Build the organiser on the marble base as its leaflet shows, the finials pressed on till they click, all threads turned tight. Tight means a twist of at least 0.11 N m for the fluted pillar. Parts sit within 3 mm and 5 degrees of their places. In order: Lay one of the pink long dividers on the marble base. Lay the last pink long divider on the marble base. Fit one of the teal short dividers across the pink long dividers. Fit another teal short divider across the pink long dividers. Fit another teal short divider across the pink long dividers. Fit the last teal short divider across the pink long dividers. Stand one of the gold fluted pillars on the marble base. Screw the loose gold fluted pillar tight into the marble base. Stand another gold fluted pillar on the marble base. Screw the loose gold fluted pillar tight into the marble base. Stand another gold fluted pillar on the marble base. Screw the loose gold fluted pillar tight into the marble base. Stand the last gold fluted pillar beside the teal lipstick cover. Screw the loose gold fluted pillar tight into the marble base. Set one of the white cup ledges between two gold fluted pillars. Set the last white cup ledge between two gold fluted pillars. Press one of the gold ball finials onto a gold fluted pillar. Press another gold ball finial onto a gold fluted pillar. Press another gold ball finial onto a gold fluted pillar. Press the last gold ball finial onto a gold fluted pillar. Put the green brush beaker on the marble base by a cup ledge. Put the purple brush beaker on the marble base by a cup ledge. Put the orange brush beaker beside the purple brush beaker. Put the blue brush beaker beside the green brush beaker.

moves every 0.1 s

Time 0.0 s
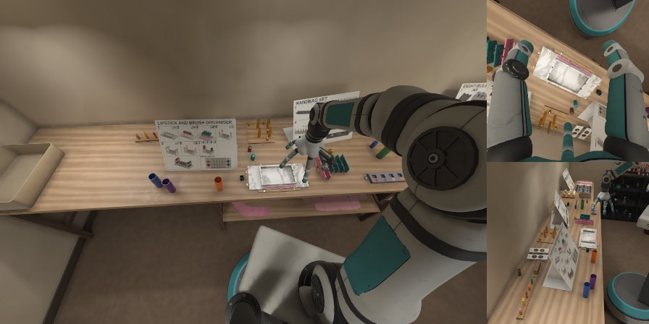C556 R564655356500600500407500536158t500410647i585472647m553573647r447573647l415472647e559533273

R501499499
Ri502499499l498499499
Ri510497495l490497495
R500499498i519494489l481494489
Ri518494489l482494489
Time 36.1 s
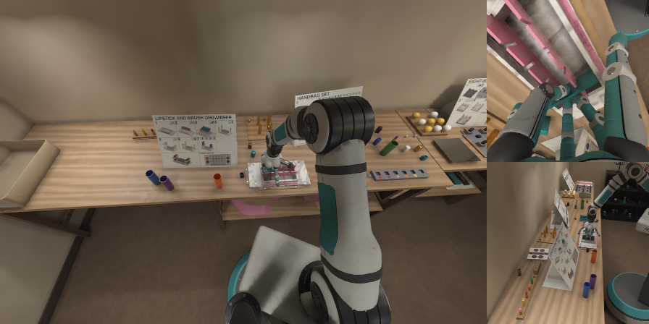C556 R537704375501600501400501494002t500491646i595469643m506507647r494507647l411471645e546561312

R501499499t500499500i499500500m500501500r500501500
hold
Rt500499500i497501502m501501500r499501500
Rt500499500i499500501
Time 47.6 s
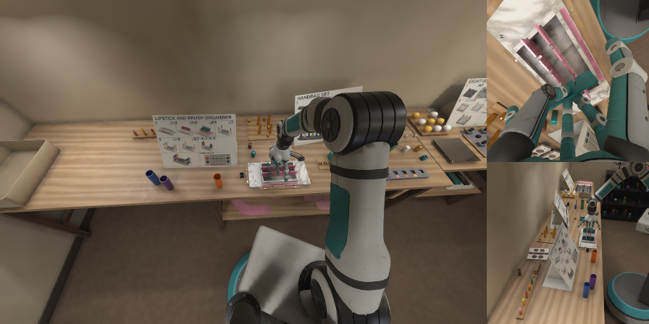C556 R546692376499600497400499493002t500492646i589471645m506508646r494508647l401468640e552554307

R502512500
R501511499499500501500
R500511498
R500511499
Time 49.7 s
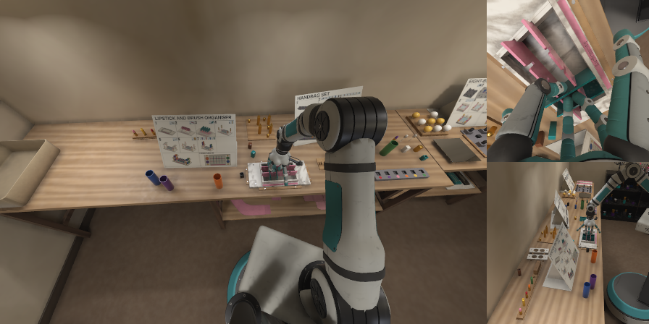C556 R546701376497600496400497493016t500485646i602467638m510514646r491513646l394466635e552561313

R500479499i512496491m502502501r498502501l494498494
R500481498i508497493m499498500r501499500l493498494
R501488498i506498495m497497500r502498500l494498495
Rm498497500l494498494
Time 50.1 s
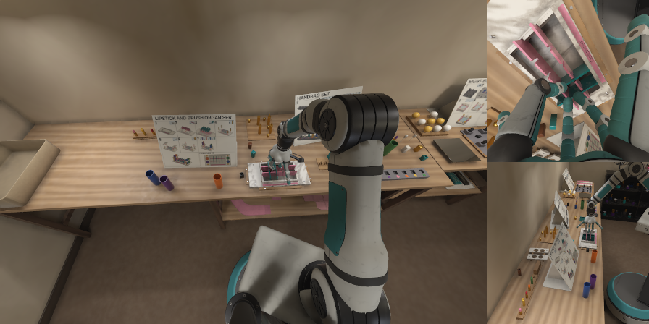C556 R546695376497600496400497493016t500485646i612464630m510514647r490513647l389464631e552557310

Rl498499498
hold
R501497499500501500500r500499500
R503492500500507500500
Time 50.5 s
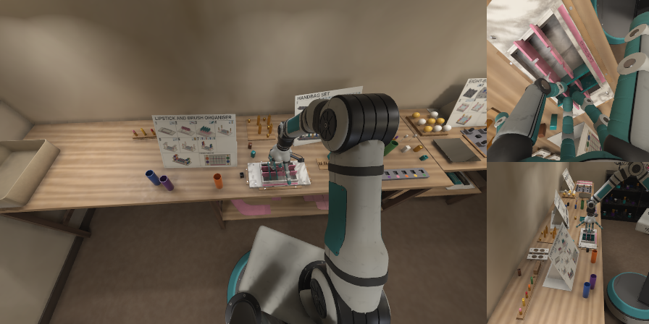C556 R546695376497600496400497495015t500485646i613464629m509512647r491513647l387463629e553557310

R507486501500514500500
R519482502501524500500
R532481504501534499500
R542486507500541499500
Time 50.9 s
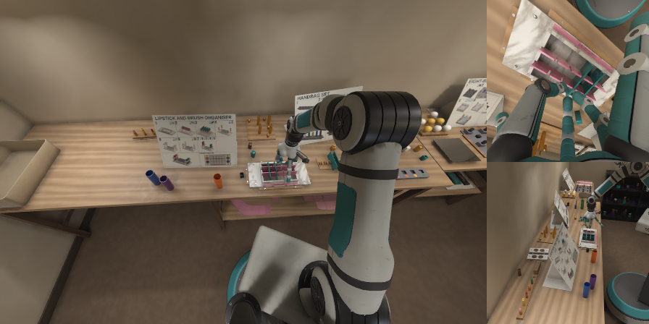C556 R556688378497600498406498535014t500485646i613464629m509512647r491512647l387463629e557554307

R547492508500544500500
R549496509501545499500
R549497509500545499500
R549498509500546499500
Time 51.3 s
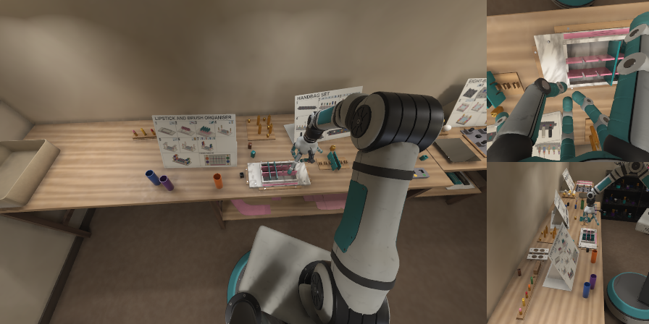C556 R577686383496600500450498586014t500485646i613464629m509512647r491512647l388463630e566555307

R550498508500546499500
R550498508500545499500
R550498508500545499500
R550497509500546499500
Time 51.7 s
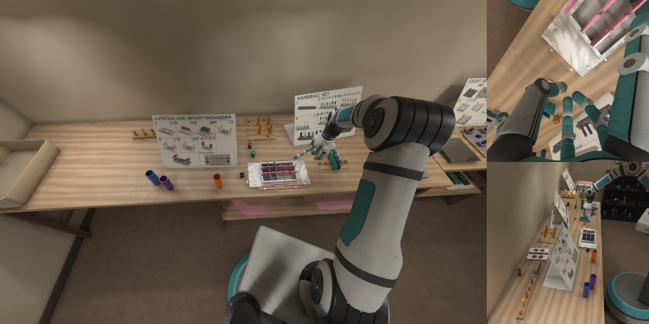C556 R598686387498600502516499599014t500485646i613464629m509512647r491512647l388463630e575559309

R549497508499546499500
R549498508499545499500
R549498509500545499500
R550499509500546499500
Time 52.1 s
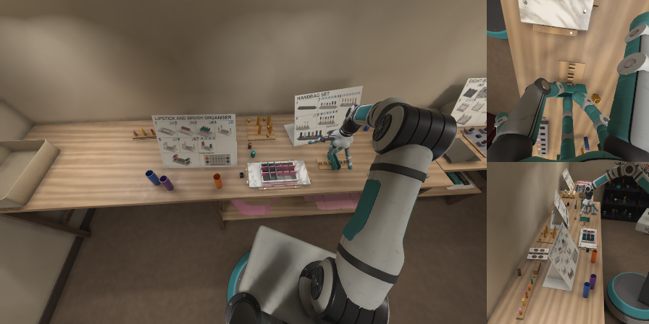C556 R619685391500600501575500566014t500485646i613464629m509512647r491512647l388463630e584566311

R549501508500545499500
R543507507500542500500
R535513506500536500500
R521516503500524500500
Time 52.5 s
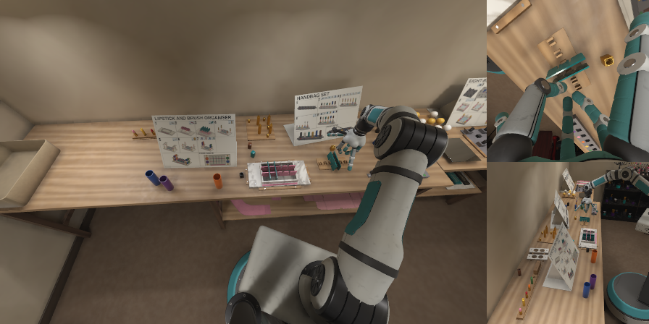C556 R636689394500600500599500514014t500485646i613464629m509512647r491512647l388463630e593577314

R509514501500513499500
R501508499
R499502499
R500499499501500500500
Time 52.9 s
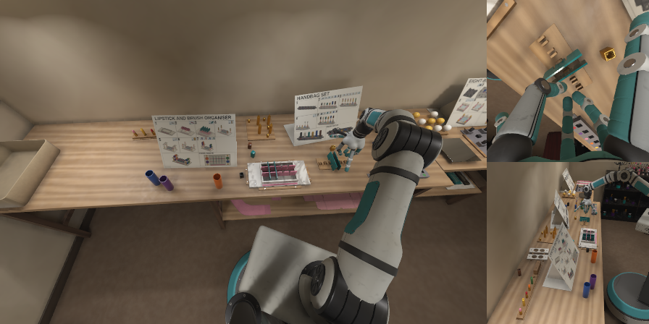C556 R637693395500600500600500507014t500485646i613464629m509512647r491512647l388463630e595581315

hold
hold
hold
R497510500499500500500
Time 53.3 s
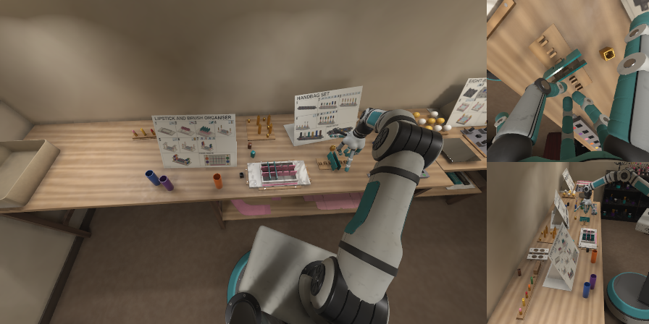C556 R638693395500600500600500507014t500485646i613464629m509512647r491512647l388463630e595581315

R495521501
R496527500
R499525499
R500522499
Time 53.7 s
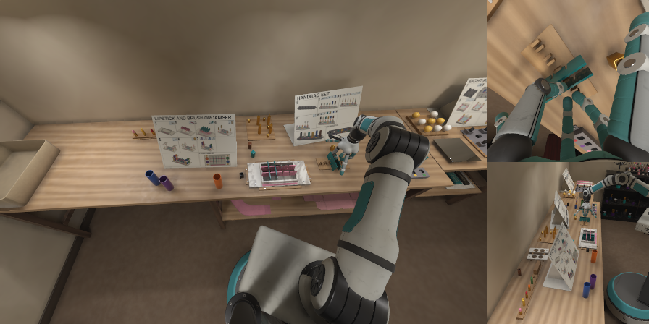C556 R636704395500600499600500507014t500485646i613464629m509512647r491512647l388463630e595587318

R500517499
R500509499
hold
hold
Rt500501501m499499500r501498500
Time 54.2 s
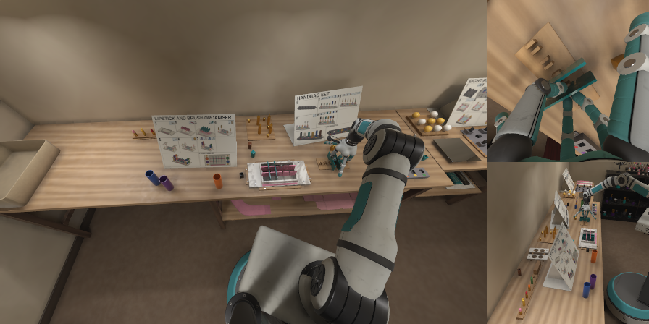C556 R636708395500600499600500507014t500485646i613464629m509512647r491512647l388463630e596591319

Rt500504500m497496500r503496500
Rt500505500r504496500
Rt500505500m497496500r504495500
Rt500505500m496496500r504495500
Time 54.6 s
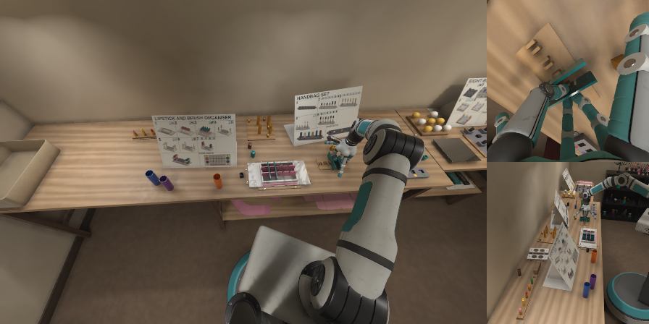C556 R636708395500600499600500507006t500490647i613464629m507509647r493509648l388463630e596591319

Rt500505500m496495501r505494501
Rt500501499m495494501r503497498
Rt500504497m496496496r505495495
Rt500508495i497501503m494494493r506493493l503501503
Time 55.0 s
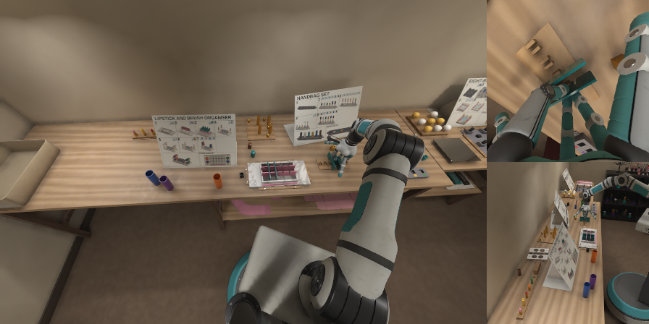C556 R636708395500600499600500507003t500490647i613464629m506507649r494507648l388463630e596590319

Rt500511494i494502505m494493492r507492493l507502506
R500497499i494502505l507502506
R500487499t500508495i494502505l506502505
R500476499i494502505m493493494l506502505
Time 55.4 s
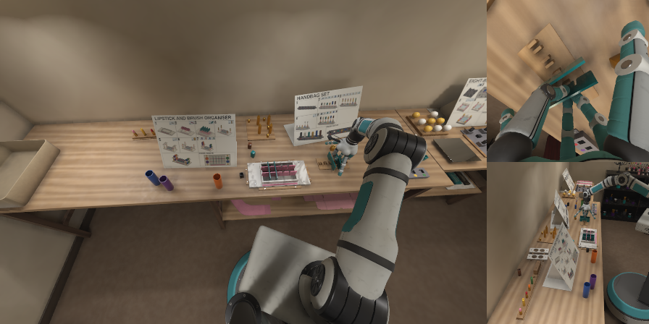C556 R636705395500600499600500507002t500492646i606466635m507507648r494507648l395466636e596589319

R500468499i494502505r506491494l506502505
R499463499i494502504
R491461497
R480461495
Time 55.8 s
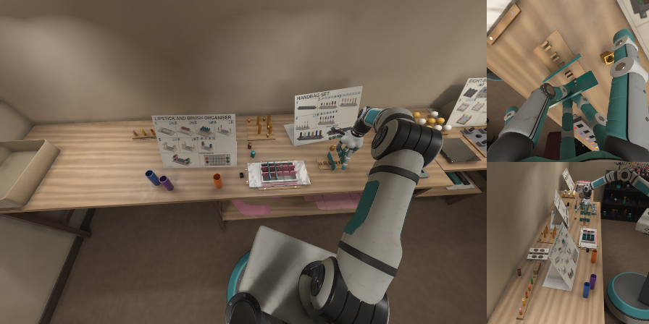C556 R633689395500600500600500507002t500492646i599468640m507507648r494507648l400467640e593579315

R464467491i496501502
R451476488i495501503
R441487486i495502503
R436495485
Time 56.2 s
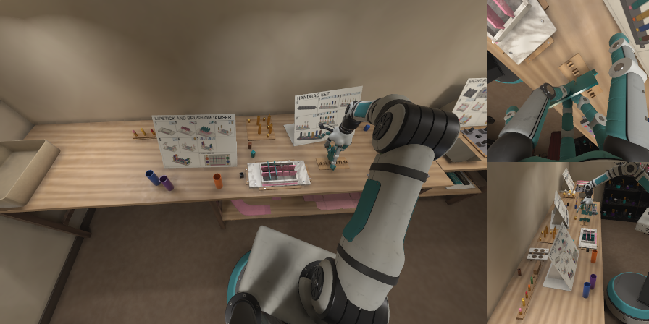C556 R611681390501600500600499507002t500492646i594470643m507507648r494507648l400467640e583564310

R434499484
R434499484i498500501
R434499484
R434499484
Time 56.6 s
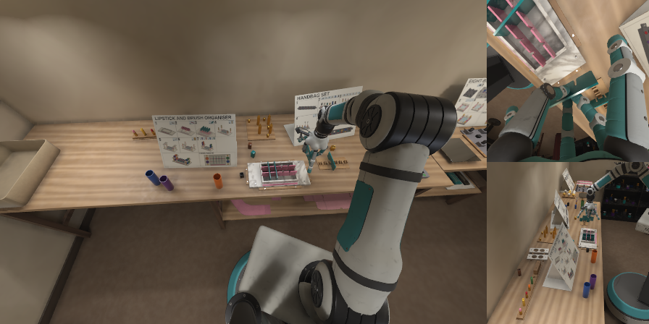C556 R583681383501600500600499507002t500492646i592470644m507507648r494507648l400467640e570555306

R434500484
R437503484
R449512487
R464519490
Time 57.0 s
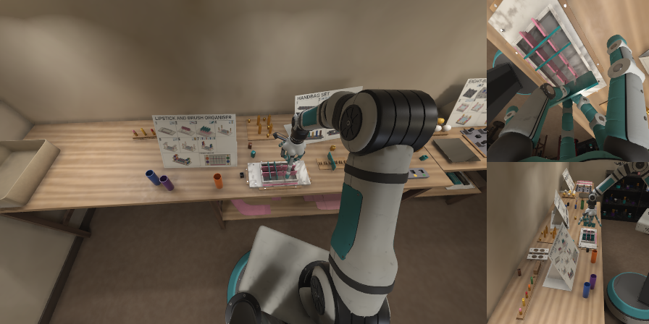C556 R558685378501600500600499507002t500492646i592470644m507507648r494507648l400467640e558551304

R481521494
R493517497
R500509499
R501502499
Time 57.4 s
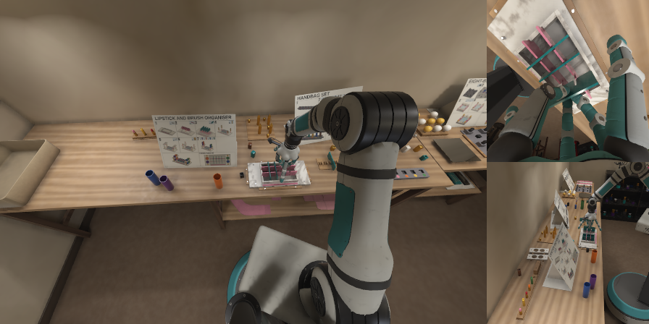C556 R555691377501600499600500507002t500492646i592470644m507507648r494507648l400467640e556554307

hold
hold
hold
R501504499498498501500
R502508499496497501500
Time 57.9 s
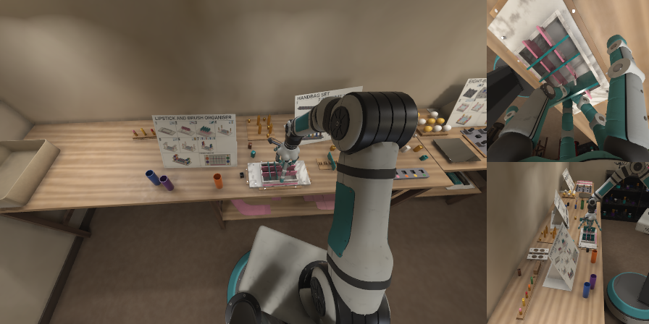C556 R555692377500600498600500508002t500492646i592470644m507507648r494507648l400467640e556555308

R502511499497498501500
R501511499
R501511499
R501510499
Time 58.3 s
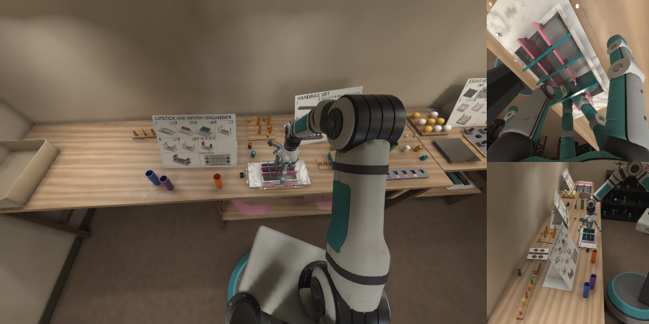C556 R555697377499600495600501509002t500492646i592470644m507507648r494507648l400467640e556559311

R500511498t500507496m492493494r507491494
R500511499
R500511499
R501510499m494493494
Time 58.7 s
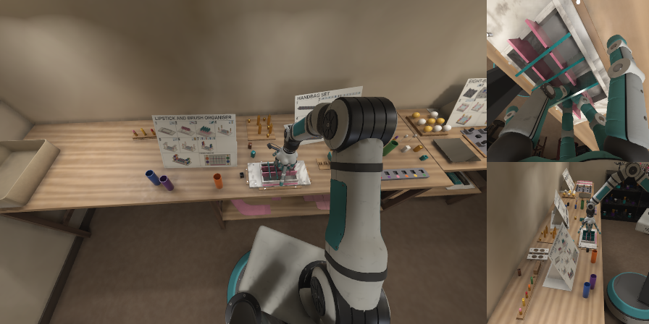C556 R555702377499600495600501509002t500492646i592470644m506507648r494507648l400467640e556562314

R501506499
hold
hold
R500500499t500504498m497497498r504496497
R500499499500499501500t500499500m500500501r499500500
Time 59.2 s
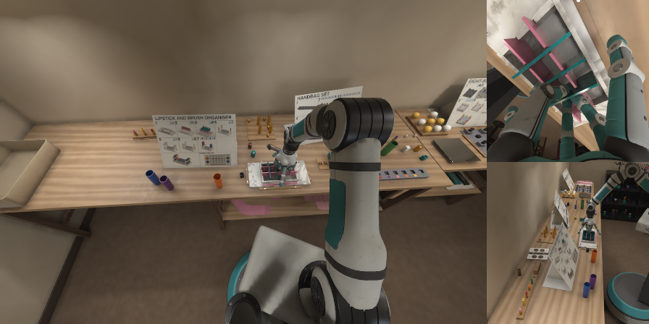C556 R555704377499600496600501509002t500491646i592470644m506507647r494507648l400467640e556562314

Rm500501500
R501499500500500500500t500499500m501500500r499500500
Rt500499500m501501500r500501500
Rm502502500r499501500
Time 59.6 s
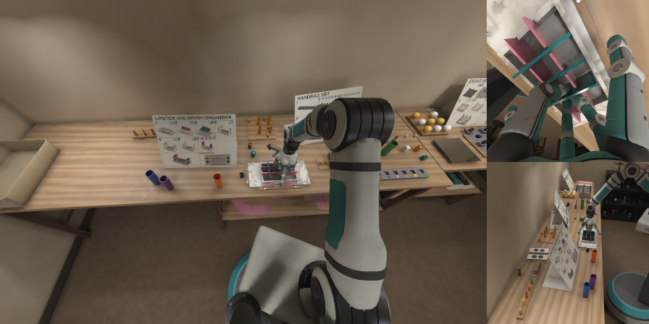C556 R555703377499600496600501510004t500489647i592470644m505508647r492507648l400467640e556562314

Rt500495499i501500499m505505499r498504499l499500499
R500498499t500495500i511497493m506506500r497505499l493498495
R501490499t500497500i513496492m507507501r498505499l492498494
R501482499i513496491r498505500l492497493
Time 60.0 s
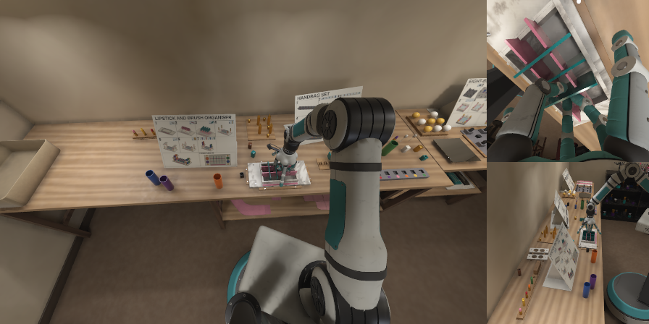C556 R555702377499600496600501510013t500485646i600467639m509512645r491511647l395466636e556561313

R501479498i511496491m503503501r500502500l493498494
R500481498i508497493m499499500l494498495
R500488499i506498495m498498500r501499500
hold
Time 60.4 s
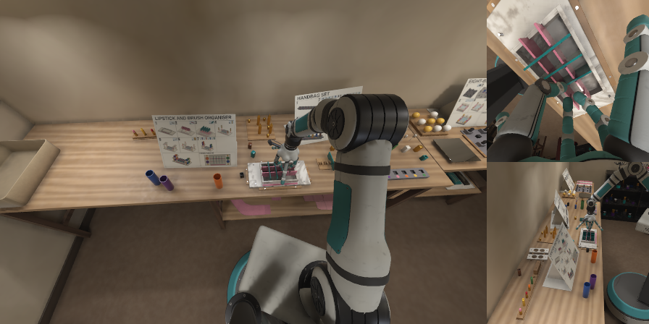C556 R555695377499600496600502510016t500485647i611464630m510514646r491513647l388464630e556557310

Rl499500499
Rm499499500
R502497499
R506490499l498499498
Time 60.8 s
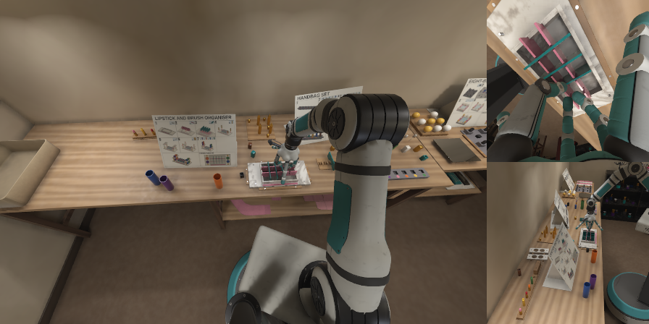C556 R556694377499600496599502510014t500485647i613463629m509512646r491512647l389464631e557557310

R512483501
R527481505501501500500
R542483509
R554488512
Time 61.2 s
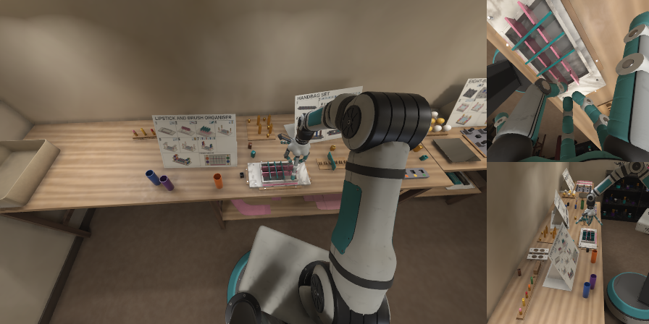C556 R569687380499600496600502509014t500485647i613463629m509512646r491512647l387463629e562555308

R561494514501500500500
R563497514
R563498513501501499500
R563497514502501499500
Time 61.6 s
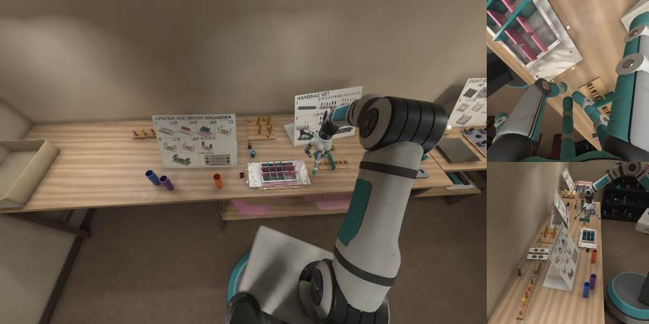C556 R596686387499600498600501508014t500485647i613463629m509512646r491512647l387463629e574560310

R563497514502501499500
R562498513
R560501513501501499500
R551507511
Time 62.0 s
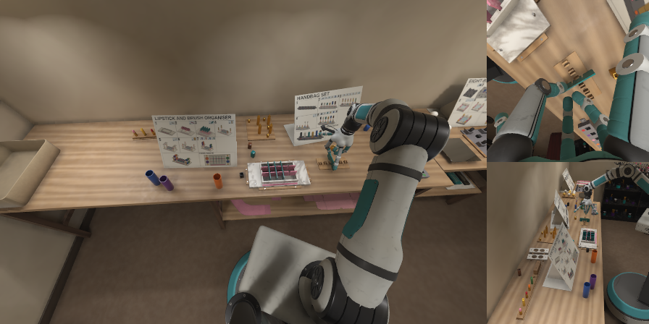C556 R622686393499600499600501507014t500485647i613463629m509512646r491512647l387463629e586569313

R539513508
R522516504
R508514501
R502508500
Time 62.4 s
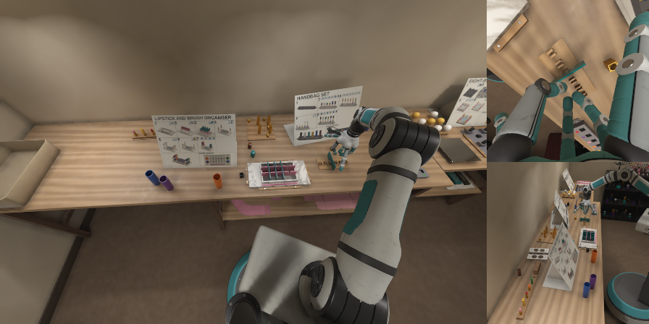C556 R630693395499600499600501507014t500485647i613463629m509512646r491512647l387463629e591579316

R500502499
R500500499501500500500
R500500499
hold
hold
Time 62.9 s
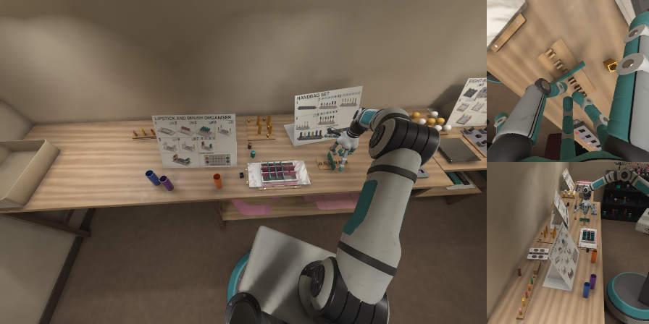C556 R630693395499600500600501507014t500485647i613463629m509512646r491512647l387463629e592579316

hold
R497509497
R494519496500501499500
R495525497
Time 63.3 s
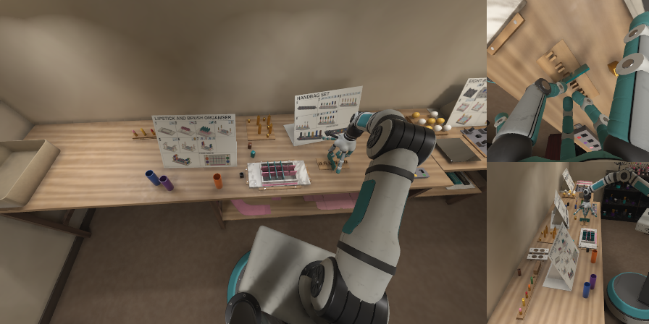C556 R629699395500600500600500506014t500485647i613463629m509512646r491512647l387463629e592580317

R498524499
R500521499
R500516499
R500509498
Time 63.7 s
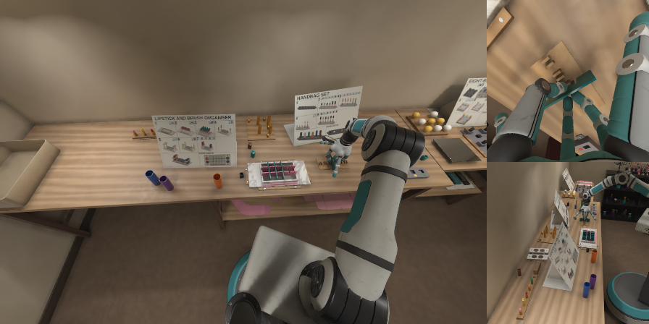C556 R628708394500600500600500506014t500485647i613463629m509512646r491512647l387463629e592586319

hold
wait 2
Rt500502500m499499500r501499500
Rt500505500m497496500r503496500
hold
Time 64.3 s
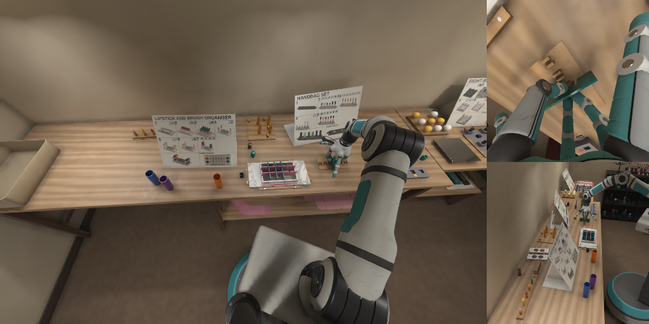C556 R628708394500600500600500506011t500487647i613463629m508511647r492511647l387463629e592586319

Rt500505500m497496500r503496500
Rt500505500m497496500r504495500
Rt500505500m496495501r505494501
Rt500502498m498498498r502498498
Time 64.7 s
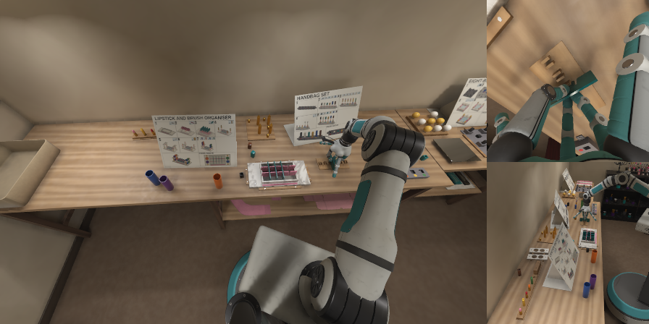C556 R628708395500600500600500506004t500491648i613463629m507508648r493508649l387463629e592586319

Rt500505496i499501501m496496496r504495495l502501502
Rt500509493i495502504m494494493r505493492l505502505
Ri493502506m494493494r506493494l507502506
R500497499i494502505l507502506
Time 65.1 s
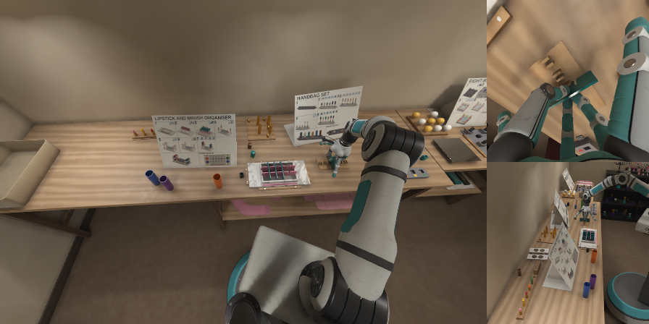C556 R628708394500600500600500506002t500492646i608465633m506508647r494508647l391465633e592586319

R500487499t500507496i494502505l506502505
R500477499i494502505l506502505
R500468499i494502504
R498464498i494502504l504501503
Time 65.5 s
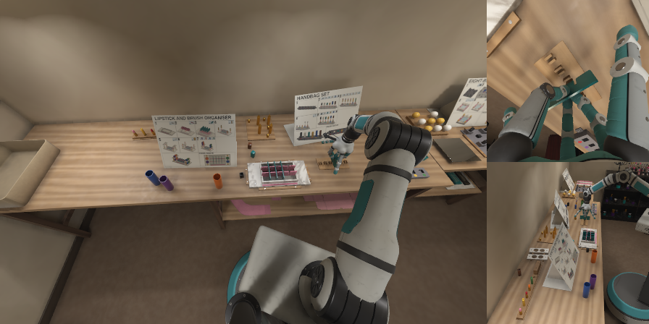C556 R628700394500600500600500506002t500492646i601467639m506507647r494508647l398467639e591581317

R491461497
R481461494i495501503
R466467490
R454475487
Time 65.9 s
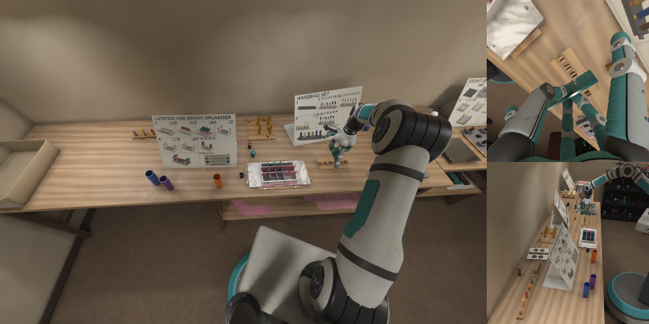C556 R620684392501600500600499506002t500492646i595469642m506507647r494508647l400467640e585568312

R444487484
R438495482
R435499482
R435499482
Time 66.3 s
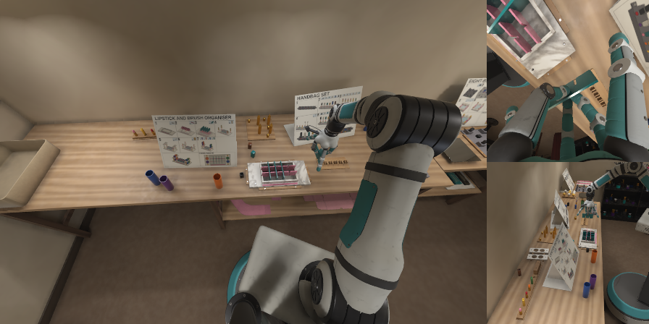C556 R594681385501600500600499506002t500492646i594469643m506507647r494508647l400467640e573556307

R436501482
R439504482500499501500
R451512485
R465519489
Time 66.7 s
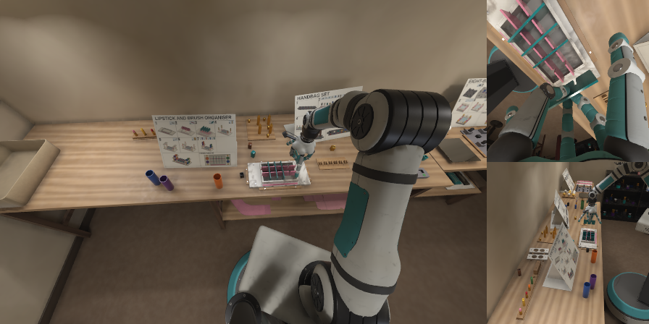C556 R569684379501600500600499507002t500492646i594469643m507507647r494508647l400467640e562551304

R481520494
R494517497
R500509499
R501502499
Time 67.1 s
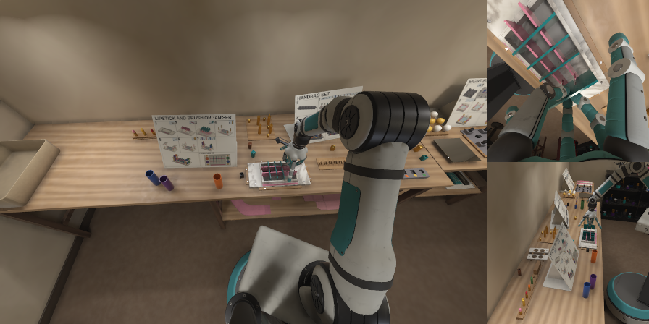C556 R564691377500600500600500507002t500492646i594469643m507507647r494508647l400467640e560554307

hold
hold
Rt500508496i499501500m493494495r506494496
hold
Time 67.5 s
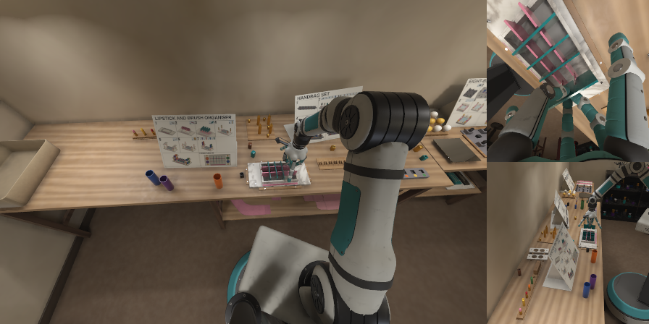C556 R564691377500600500600500507002t500492646i594469643m506508647r494508647l400467640e560554307

Ri498501501
Ri497501501m493493495r506494495
R500500499
R501504499501501501500i497501501
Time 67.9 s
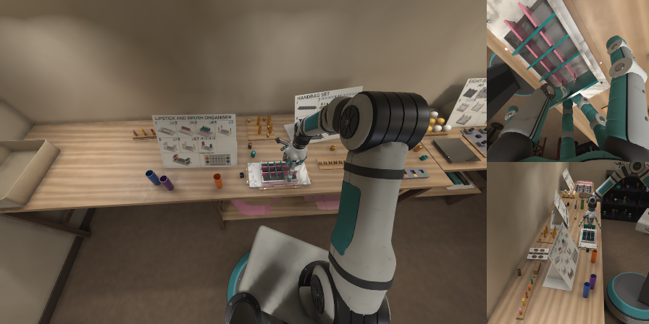C556 R564691377500600500600500507002t500492646i590471644m506508647r494508647l400467640e560554307

R502507498
R502510498
R501511499501500500500
R500511499
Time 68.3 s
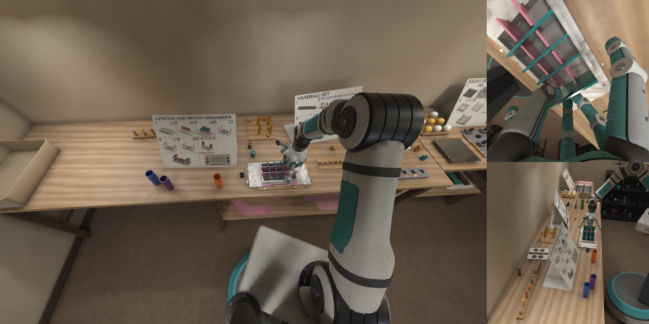C556 R564696377499600501600501506002t500492646i589471645m506508647r494508647l400467640e561556309

R500511498
R501512499
R501512499
R500512499
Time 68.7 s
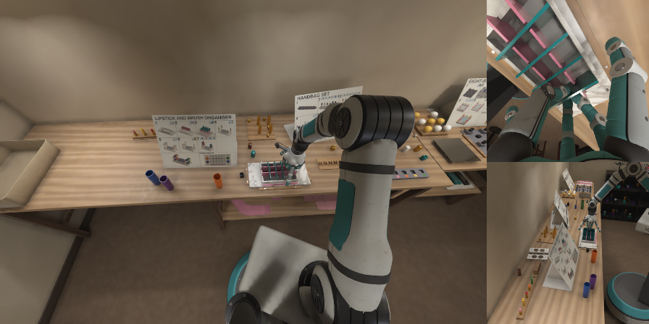C556 R564701377499600501600501506002t500492646i589471645m506508647r494508647l400467640e561559312

R500510499
R501506498
Rm495493495r506493495
hold
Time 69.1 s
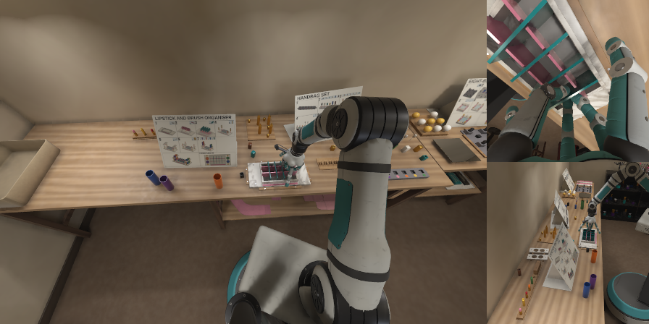C556 R564704377499600501600501506002t500492646i589471645m506508647r494508647l400467640e561561313

hold
R500500499t500504498m497497498r503496498
Rt500501500m500501500r500501500
Rt500499500
Rm501501500r499501500
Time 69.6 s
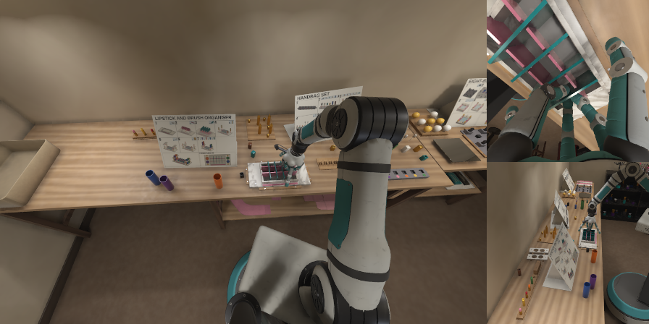C556 R564704377499600501600500506003t500491647i589471645m506508647r494508647l400467640e561561313

R501500499t500499499
Rt500499499m502502500r499502500
Rt500495500i502499499m505505501r496505500l499500499
R501497499t500495500i511496494m505506500r496506500l494498495
R501486499i516495491m506506501r495506500l495498496
